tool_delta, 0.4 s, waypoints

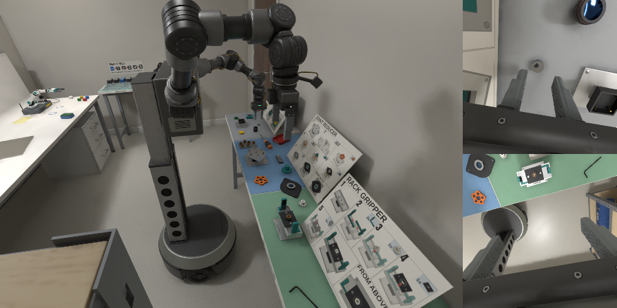R 138 326 642, 0 100 0, 12 0 -99, 110. L 176 754 1634, 0 100 0, -99 0 -12, 36. Base. Camera 818, -2 55 84, 100 4 0

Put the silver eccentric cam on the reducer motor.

R500500500 L499497551 B500500500
